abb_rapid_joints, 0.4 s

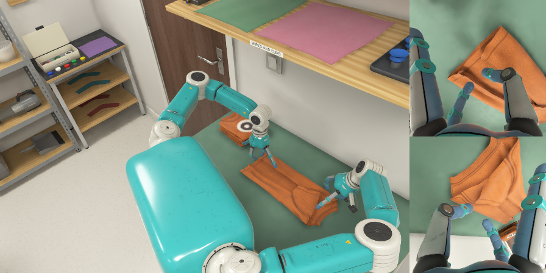R joints 87 37 -87 72 123 -62 -65, 520 -55 891, -15 45 -88, -25 84 48, 26, tips 0 -20 123, 95 0 110, 0 20 123, -96 0 108. L joints 74 65 -78 113 -90 79 75, 403 255 862, -8 -2 -100, 97 21 -8, 22, tips 0 18 123, 93 0 111, 0 -18 123, -96 0 109. Torso joints 411. Base. Camera -73 -570 1895, 22 70 -68, 90 -42 -14
T_ROB_R: MoveAbsJ [87.4,36.6,-87.3,71.6,122.8,-62.1,-64.8], vmax, fine, tool0;
T_ROB_R: g_MoveTo 26.0;
T_ROB_R: Set_thumb [0.0,-19.7,123.0];
T_ROB_R: Set_index [94.8,0.0,109.8];
T_ROB_R: Set_middle [0.0,19.7,122.8];
T_ROB_R: Set_ring [-96.4,0.0,108.4];
T_ROB_L: MoveAbsJ [73.6,65.1,-78.1,113.4,-89.7,78.6,75.1], vmax, fine, tool0;
T_ROB_L: g_MoveTo 22.0;
T_ROB_L: Set_thumb [0.0,17.7,122.9];
T_ROB_L: Set_index [93.3,0.0,111.2];
T_ROB_L: Set_middle [0.0,-17.7,123.1];
T_ROB_L: Set_ring [-96.2,0.0,108.6];
Set_torso [410.8];
Set_base [0.0,0.0,0.0];

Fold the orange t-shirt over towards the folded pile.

T_ROB_R: MoveAbsJ [87.8,36.7,-87.2,71.8,122.8,-62.6,-64.5], vmax, fine, tool0;
T_ROB_R: g_MoveTo 25.8;
T_ROB_R: Set_thumb [0.0,-19.9,123.0];
T_ROB_R: Set_index [96.9,0.0,107.8];
T_ROB_R: Set_middle [0.0,20.2,122.8];
T_ROB_R: Set_ring [-96.8,0.0,108.2];
T_ROB_L: MoveAbsJ [74.0,65.3,-77.8,113.7,-89.4,79.0,75.2], vmax, fine, tool0;
T_ROB_L: Set_thumb [0.0,18.1,122.9];
T_ROB_L: Set_index [96.7,0.0,107.9];
T_ROB_L: Set_middle [0.0,-17.6,123.2];
T_ROB_L: Set_ring [-96.1,0.0,108.9];
